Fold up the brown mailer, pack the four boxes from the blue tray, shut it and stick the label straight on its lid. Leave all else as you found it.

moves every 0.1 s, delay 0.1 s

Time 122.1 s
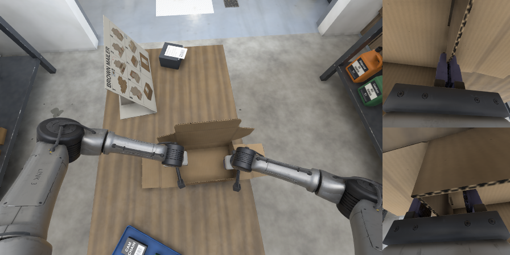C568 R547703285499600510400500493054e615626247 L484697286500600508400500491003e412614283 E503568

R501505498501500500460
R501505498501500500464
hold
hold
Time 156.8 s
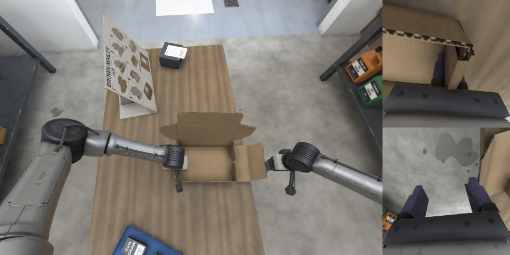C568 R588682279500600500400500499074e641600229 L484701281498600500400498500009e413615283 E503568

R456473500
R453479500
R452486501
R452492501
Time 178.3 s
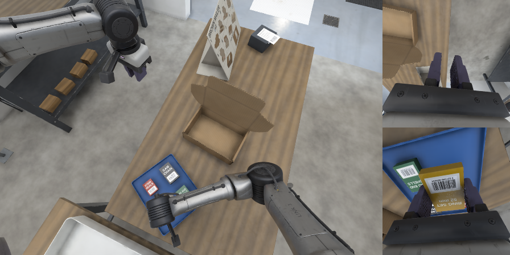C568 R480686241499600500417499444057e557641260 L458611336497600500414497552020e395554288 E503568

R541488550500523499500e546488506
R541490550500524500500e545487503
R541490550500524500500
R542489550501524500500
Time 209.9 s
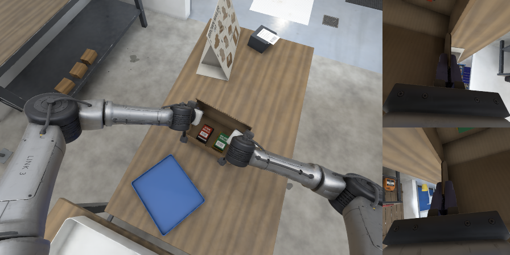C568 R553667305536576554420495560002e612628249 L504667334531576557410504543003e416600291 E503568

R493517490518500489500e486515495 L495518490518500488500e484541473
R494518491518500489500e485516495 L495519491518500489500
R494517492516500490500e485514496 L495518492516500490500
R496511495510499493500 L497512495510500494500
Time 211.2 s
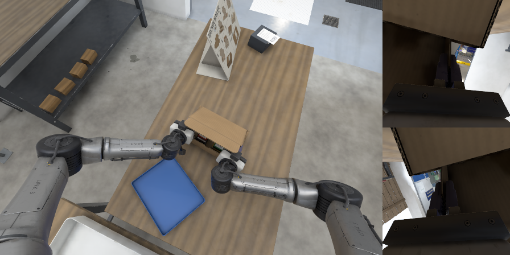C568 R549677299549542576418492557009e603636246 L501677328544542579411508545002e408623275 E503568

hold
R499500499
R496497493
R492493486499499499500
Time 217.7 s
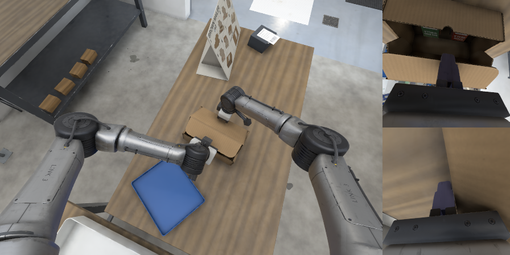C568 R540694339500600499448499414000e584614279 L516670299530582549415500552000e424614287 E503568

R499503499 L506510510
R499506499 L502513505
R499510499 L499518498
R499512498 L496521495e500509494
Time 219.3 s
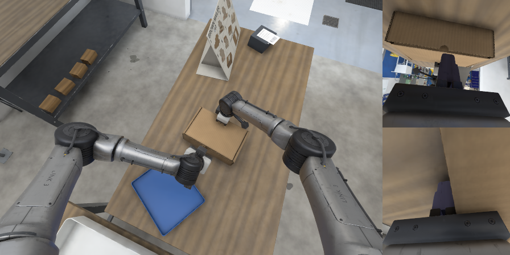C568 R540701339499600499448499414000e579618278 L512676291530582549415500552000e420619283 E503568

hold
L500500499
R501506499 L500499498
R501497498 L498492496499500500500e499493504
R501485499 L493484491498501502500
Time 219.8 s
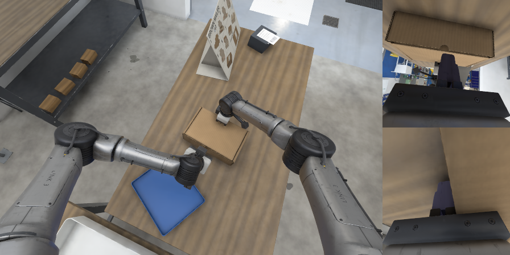C568 R540701339499600499448499414000e579618278 L512676291530582549415500552000e420619283 E503568

R500466500 L484477482494506506500
R500450501 L474475472490511510500
R500444500501500500500e528472505 L465477464486515515500e481469511
R502446496503498500500 L459481458482518518500e483466511
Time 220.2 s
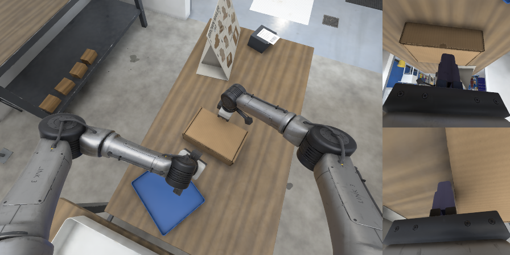C568 R540686338500600501448501414000e587612279 L503666282526589537421498561000e415612286 E503568

R509455484509495499500 L458483458481520519500
R516465471516491498500 L458484459482519519500
R524476459523487498500 L467487466485515515500
R529481455528484498500 L478491476489510510500
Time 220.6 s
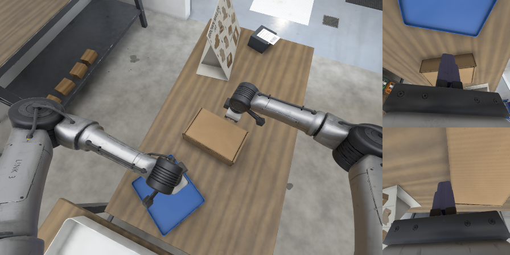C568 R545668330501598519457517411000e604602275 L486658264507599508442498581000e408599289 E503568

R534486454531483498500 L489495488494505506500
R537489456532483498500
R538492460531483498500
R539494465530484498500 L500501500500500500500
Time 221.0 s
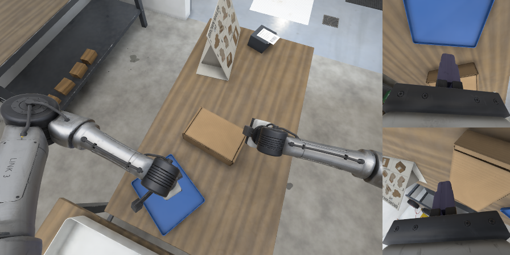C568 R560662311494580560479557421000e629599253 L482656260500600500447500585000e407596290 E503568

R537497471527486498500
R534500476523487498500
R533502479522488498500e516494450
R532503482520489498500e511496456
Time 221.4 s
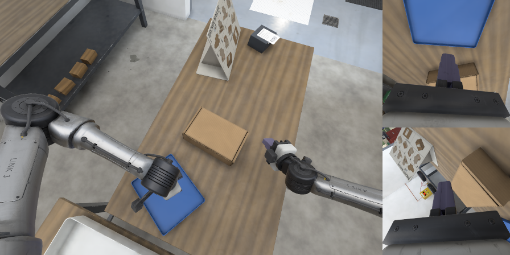C568 R575661300481553583495584445000e643596227 L482657260500600500447500585000e407596290 E503568

R531505484518490498500e508495465
R530505487517491498500
R529505488516492498500
R526505489515492498500
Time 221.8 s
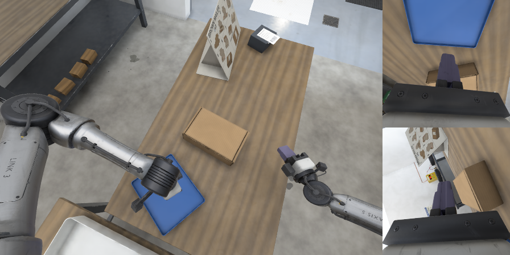C568 R588663293470531590503595469000e647594211 L482657260500600500447500585000e407596290 E503568

R522504491513493499500
R513503494508495500500
hold
hold
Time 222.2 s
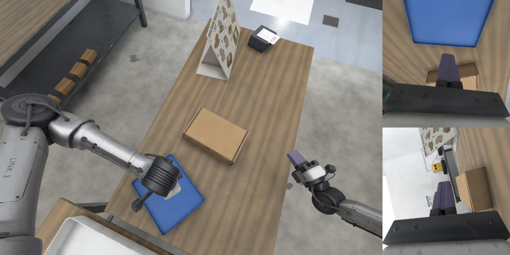C568 R596664290462517591507599484000e648593208 L482657260500600500447500585000e407596290 E503568

hold
B501500500
B505498502
B511496507
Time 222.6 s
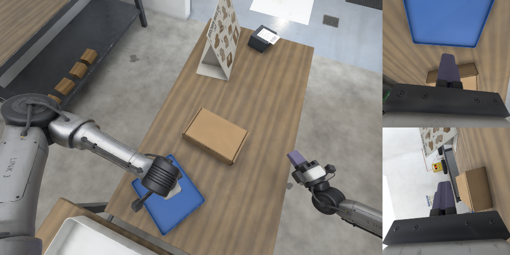C568 R596664290462517591506599484000e648593208 L482657260500600500447500585000e407596290 E503568

B520493512
B528490517
B535487521
B542483526
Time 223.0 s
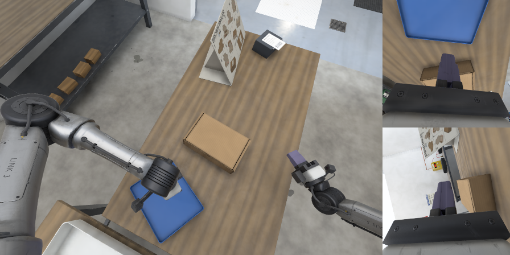C568 R596664290462517591506599484000e647593206 L482657260500600500447500585000e407596289 E503568

B548480530
B553477533
B557474535
B560471537
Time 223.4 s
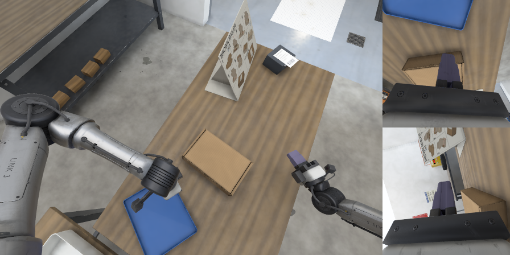C568 R596664290462517591506599484000e646593204 L482657260500600500447500585000e407596288 E503568

B561468538
B561465539
B560463540
B559462540
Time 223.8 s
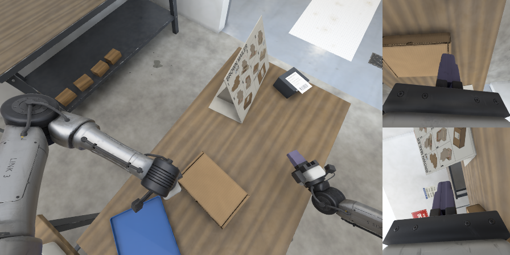C568 R596664290462517591506599484000e646593203 L482657260500600500447500585000e406596288 E503568

B556462538
B552462536
B547464533
B542466531
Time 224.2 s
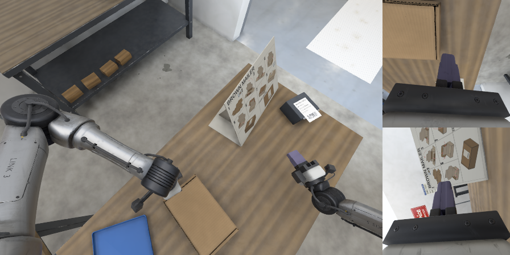C568 R596664290462517591507599484000e646593204 L482657260500600500447500585000e406596289 E503568

B536469527
B530473523
B524477519
B517482515
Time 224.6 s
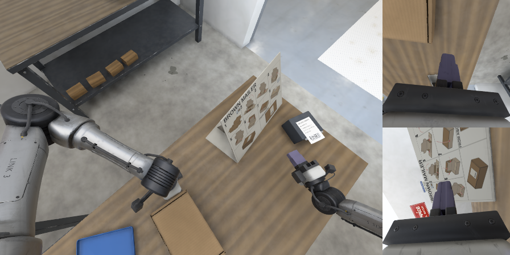C568 R596664290462517591507599484000e646593206 L482657260500600500447500585000e406596289 E503568

B511489509
B506495504
hold
hold
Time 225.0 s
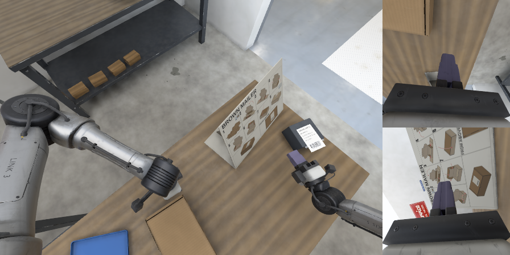C568 R596664290462517591507599484000e648593208 L482657260500600500447500585000e407596290 E503568

hold
hold
hold
hold
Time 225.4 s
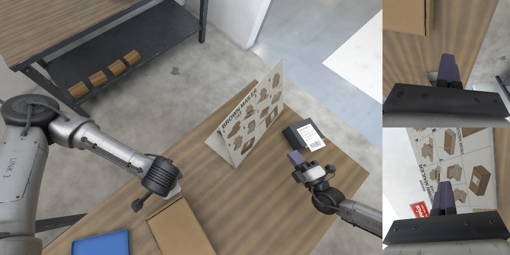C568 R596664290462517591506599484000e648593208 L482657260500600500447500585000e407596290 E503568

E499500
E486500
E460501
E426501
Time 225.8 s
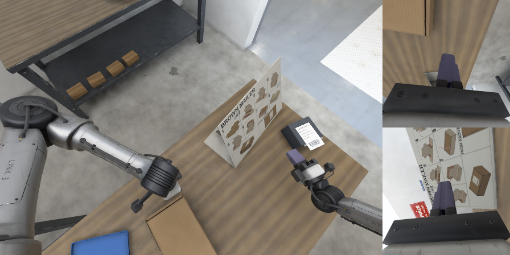C568 R594664292460517590507599484000e648593213 L481657259500600500445500583000e406596287 E502568

E395502
E377502
E375502
E390501
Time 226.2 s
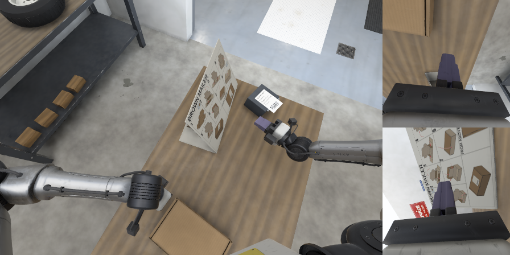C569 R561664327426517565513599489000e644593277 L472656249500600500415500552000e392596243 E477568

E421501
hold
hold
hold
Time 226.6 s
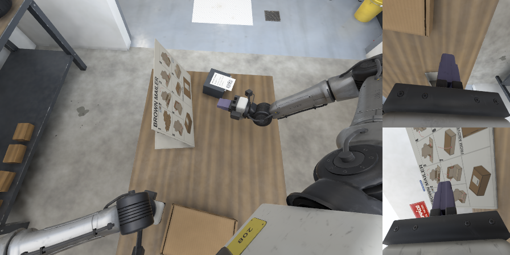C569 R528664341409517537516599494000e622593321 L469656239500600500402500522000e395596207 E458568

hold
hold
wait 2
R508503507500500500525
R518506517
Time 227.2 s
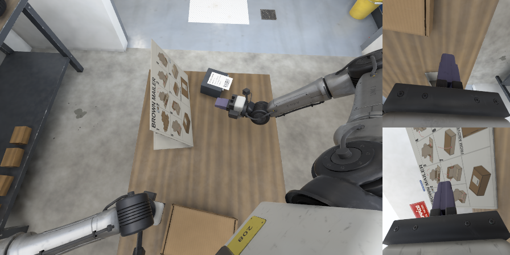C569 R526664342408517536516599494000e621593323 L469656239500600500402500521000e395596206 E457568

R531510529
R540514537
R545515541
R546516542
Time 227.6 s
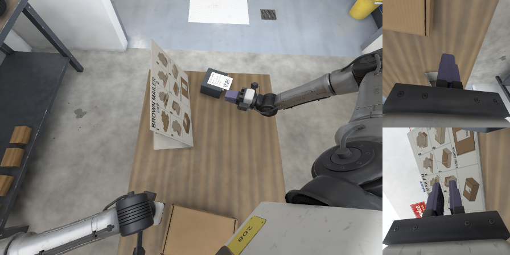C569 R541669355408517536516599494018e622591322 L469656239500600500402500521000e395596206 E457568

R545516543
R541516542
R527513536
R510511528500500500500
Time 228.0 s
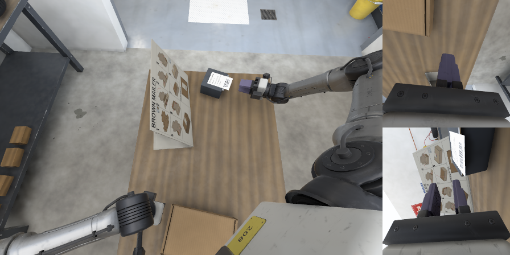C569 R559676373408517535516599494025e620595323 L469656239500600500402500521000e395596206 E457569

R496508518
R489505510
R492502504
hold
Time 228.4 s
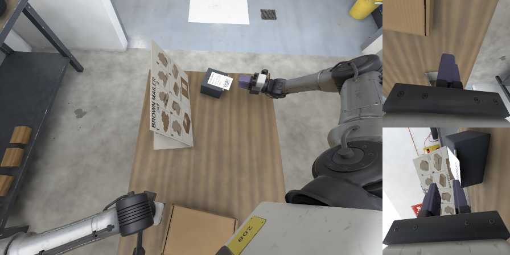C569 R557678380408517535516599494025e615601324 L469656239500600500402500521000e395596206 E457569

hold
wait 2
R500500499
hold
hold
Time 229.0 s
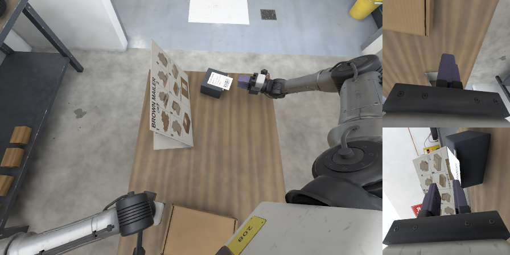C569 R557678380408517535516599494025e615601324 L469656239500600500402500521000e395596206 E457569

hold
R496506500
R492513501
R488517501500501500500
R486517503
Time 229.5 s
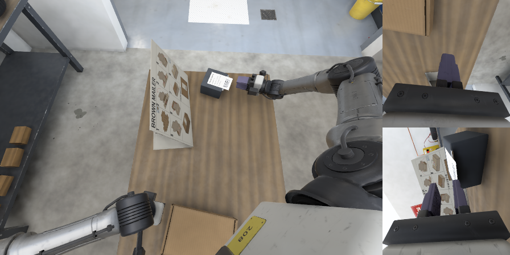C569 R556681380408517535516599494025e613603324 L469656239500600500402500521000e395596206 E457568

R486512504
R486506505
R488503505
R490502504
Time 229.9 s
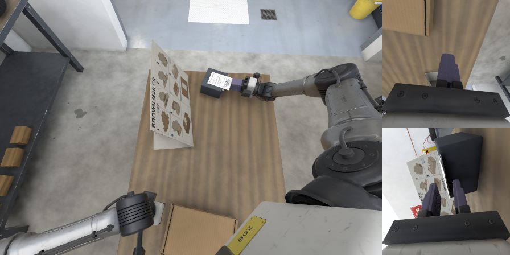C569 R550686382408517536516599494025e608609324 L469656239500600500402500521000e395596206 E457569

R494501502
hold
hold
R501500500500500500475
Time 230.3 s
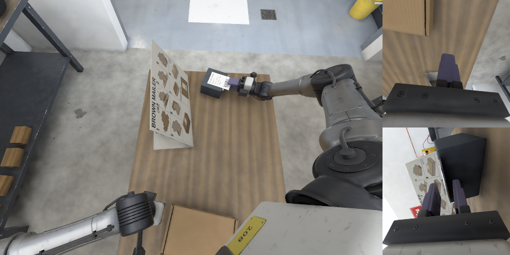C569 R547687383408517536516599494025e606610325 L469656239500600500402500521000e395596206 E457569

hold
R500500500
hold
hold
hold
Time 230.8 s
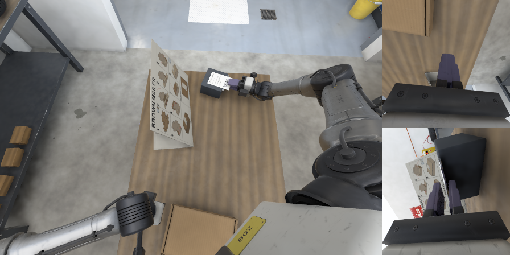C569 R547687383408517536516599494008e606610325 L469656239500600500402500521000e395596206 E457569

hold
hold
hold
R504502499
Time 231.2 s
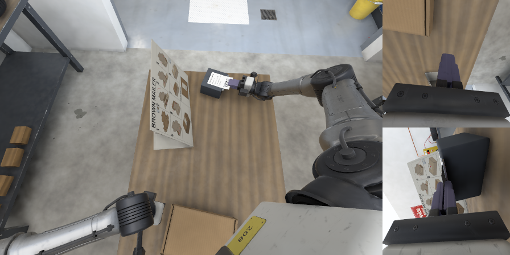C569 R547686383408516536515599494000e606610325 L469656239500600500402500521000e395596206 E457569

R508499497
R513495495
R517491493
R517486493
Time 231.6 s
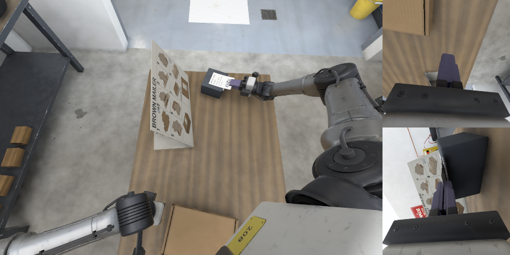C569 R550685382408517536516599494000e609608324 L469656239500600500402500521000e395596206 E457568

R516482494
R516481494
R514485494
R508492497
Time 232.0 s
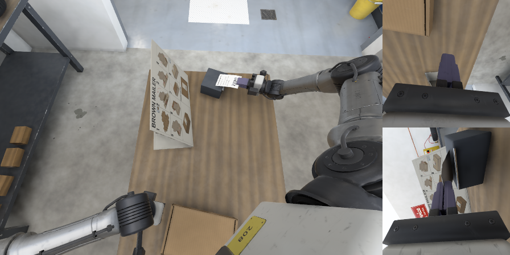C569 R557678379408517536516598494000e616600324 L469656239500600500402500521000e395596206 E457569

R502497499
hold
hold
R500491500 L500500500500492500500
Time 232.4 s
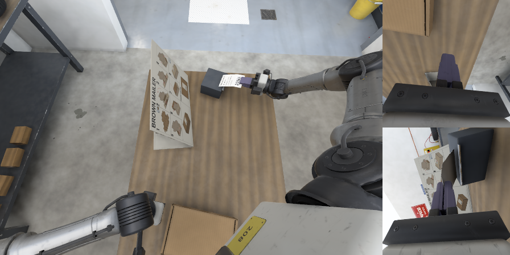C569 R559676378408517536516598494000e618597323 L469656239500600500402500521000e395596206 E457569

R498481497500501500500 L500500500500481500500
R493476489500505500500 L500500500500469500500
R487478476500510500500 L500500499500462500500
R478485462500515500500 L500500498500467500500
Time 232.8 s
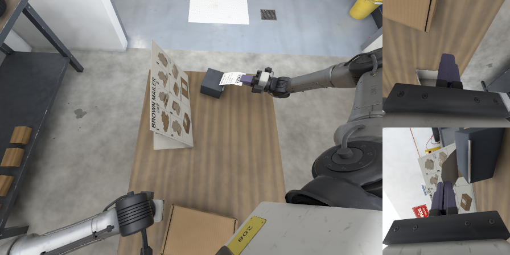C569 R557669376410517539516599493000e621591323 L469656239500600500400500494000e396599203 E457569

R473494453500518500500 L500500499500476500500e502508496
R471498450500520500500 L500500500500488500500
R471499449500521500500e494517500 L500500500500496500500
R472499448500521500500
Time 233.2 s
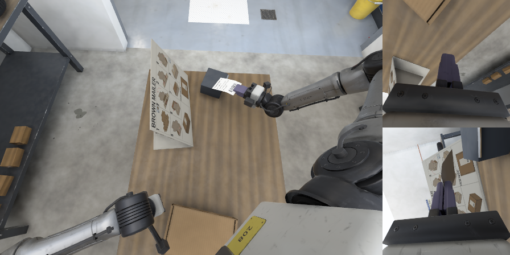C569 R547665358422517561513599489000e625587321 L469656239500600500409500459000e396603201 E457569

R472499449500520500500
R472499449500520500500
R474499452500519500500
R480499462500515500500
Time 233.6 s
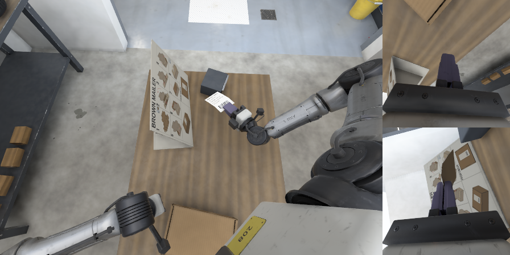C569 R535665335445518581510598485000e619603320 L469657238500600500409500458000e397603201 E457569

R486499474500511500500e481533493
R493499488
L500500501
R500500500501500500500
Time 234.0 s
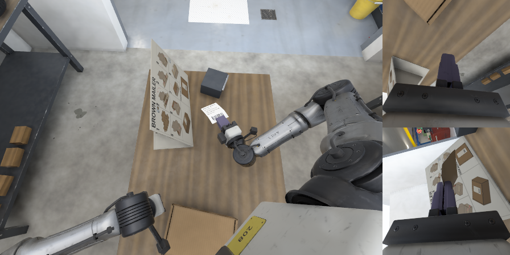C569 R529664323459518589507598483000e611618316 L469656238500600500409500458000e397603201 E457569

hold
R500500500
B499501499
B496504493
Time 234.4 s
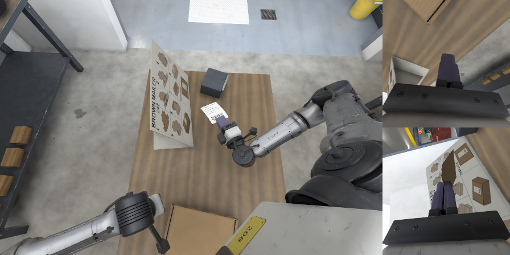C569 R529664323459517590507598484000e611618316 L469656239500600500409500458000e397603201 E457569

B490510482
R500501498 B482518468
B475525455
B467531444
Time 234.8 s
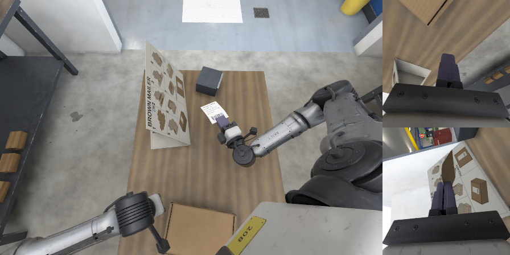C569 R529664323459517590507599484000e611618316 L469656239500600500409500458000e397603201 E457568

B460534436
B455536430
B451536426
B447533424
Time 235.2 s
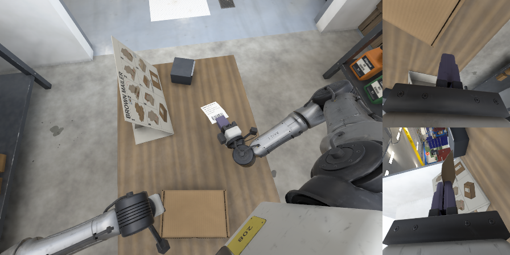C569 R529664323459518590508598484000e611618316 L469656239500600500409500458000e396603201 E457568

B446529425
B448525428
B452521434
B457516443
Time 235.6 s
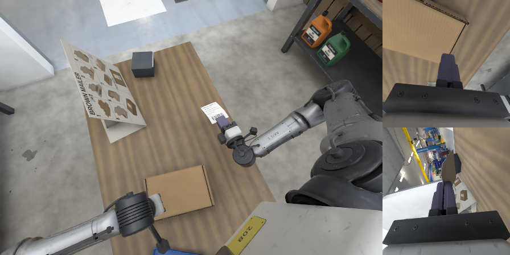C569 R529664323459518590508598484000e611618316 L469656239500600500409500458000e396603201 E457569

B464510453
B473506465
B484504478
B494502491
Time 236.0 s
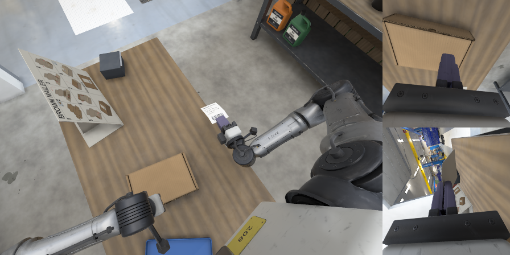C569 R529664323459518589508598484000e611618316 L469656238500600500409500458000e396603201 E457569

hold
hold
hold
hold
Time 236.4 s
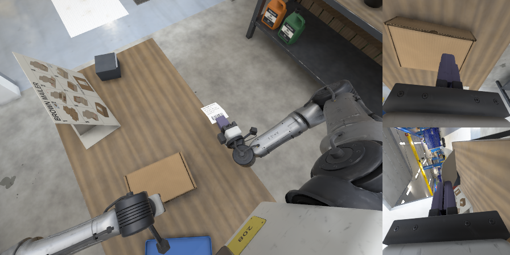C569 R529664323459517590507598484000e611618316 L469656239500600500409500458000e397603201 E457568

hold
hold
R493500491 L493502507500500500520
R484500480 L483504515
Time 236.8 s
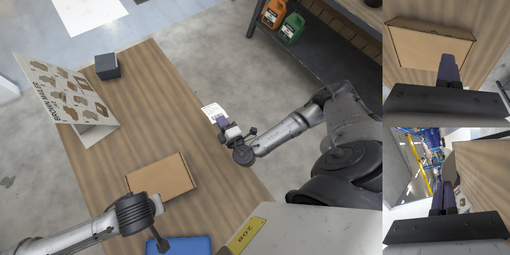C569 R529664323459517590507598484000e611618316 L469656239500600500409500458000e396603201 E457569

R472501466 L470507524
R464501456e467541482 L463509533
R460501450e463546473 L459510536
R459500450e467548460 L460510536
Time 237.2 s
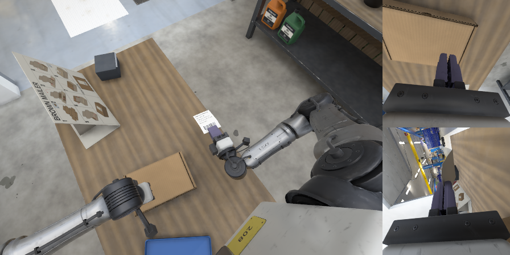C569 R519664310459518590508598484000e602631311 L458659248500600500409500458008e394600199 E457569

R460501449e471547448 L468508528
R460501449e472542441 L479506519
R460500449e470535440 L490503509
R460500450e468529440 L497501503
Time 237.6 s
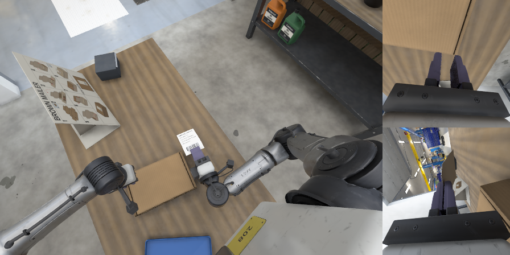C569 R501665288459518590508598484000e589650290 L444663261500600500409500458020e394597199 E457569

R460501450e462522447
R461502450e458515456
R465504456e466509456
R472508466e478505457
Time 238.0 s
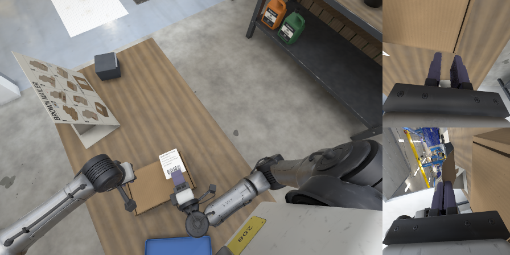C569 R484665266459517590507598484000e572660267 L443663261500600500409500458020e394597199 E457569

R484512479
R494513491
R499508499
hold
